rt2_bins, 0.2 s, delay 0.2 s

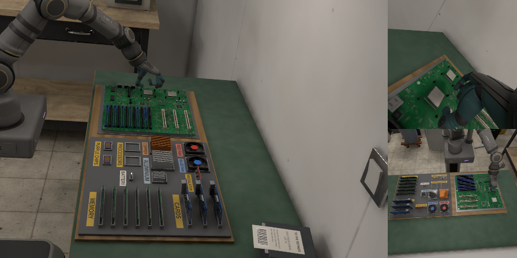R 530 234 54, 0 0 -100, 100 0 0, 27, tips 13 12 91, 13 66 92, 5 37 62. Base. Camera 411 -1321 798, 17 85 -49, 98 -12 13

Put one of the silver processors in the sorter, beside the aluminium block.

0 128 128 127 128 128 128 170 128 128 128 128 128 128 128 128 128 128 128 128
